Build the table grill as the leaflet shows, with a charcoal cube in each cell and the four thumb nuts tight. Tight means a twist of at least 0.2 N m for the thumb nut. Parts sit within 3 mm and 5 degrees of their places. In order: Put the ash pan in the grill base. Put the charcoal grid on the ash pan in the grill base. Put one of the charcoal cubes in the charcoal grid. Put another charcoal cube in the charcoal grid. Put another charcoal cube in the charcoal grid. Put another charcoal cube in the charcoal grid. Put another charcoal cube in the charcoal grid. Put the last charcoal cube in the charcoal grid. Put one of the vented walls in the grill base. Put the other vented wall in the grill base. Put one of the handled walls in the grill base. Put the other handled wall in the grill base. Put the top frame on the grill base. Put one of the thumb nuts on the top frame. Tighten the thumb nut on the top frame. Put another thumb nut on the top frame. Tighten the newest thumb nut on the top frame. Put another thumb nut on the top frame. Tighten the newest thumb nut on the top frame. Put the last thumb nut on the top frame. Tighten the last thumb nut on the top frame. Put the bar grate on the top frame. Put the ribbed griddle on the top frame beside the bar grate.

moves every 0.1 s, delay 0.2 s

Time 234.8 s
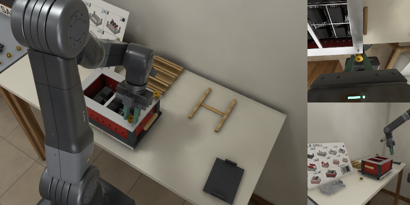C551 R485705394486596475587500450025e459580357

hold
R499500499500500500500
hold
hold
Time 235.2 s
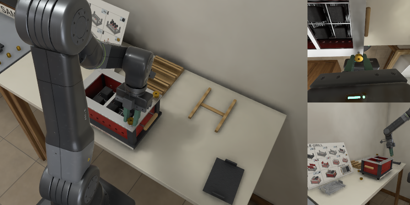C551 R485707394487596476588500452025e459580359

hold
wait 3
R500501500
R501503500
R501504500
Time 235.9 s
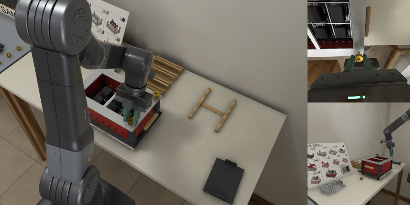C551 R485708394487596475588500452025e459581359

R500505499
R500505499
R500506499
R500507499
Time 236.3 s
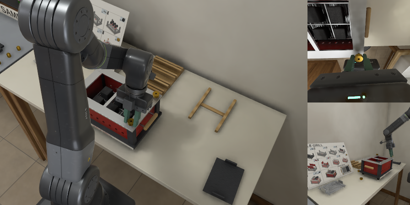C551 R485709394487596475588500452025e460581361

hold
hold
R499500499501500499500
hold
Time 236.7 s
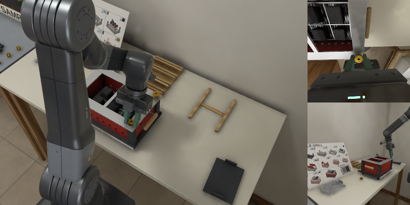C551 R485711394486596475588500452024e460582362

R500499499500500500500
R500500499
hold
R499500498
